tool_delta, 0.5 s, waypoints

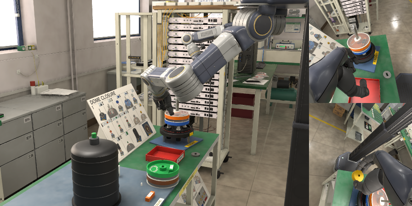R 273 323 1761, 0 100 0, 71 0 -70, 24, tips 14 25 124, 23 64 125, 6 64 125, -10 43 56, -22 42 51. L 81 408 1400, 38 92 -1, 0 -1 -100, 27, tips 16 -18 107, 16 -76 108, 6 -44 74, -10 -40 66, -21 -39 59. Base. Camera 611, 0 25 97, 100 0 0

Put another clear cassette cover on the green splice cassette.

R501500500500500500485t501517496i499490497m500493497r500500500l500500500 L548344461494500518501t500501500i500500500m500500500r500500499l500500500 B500500500
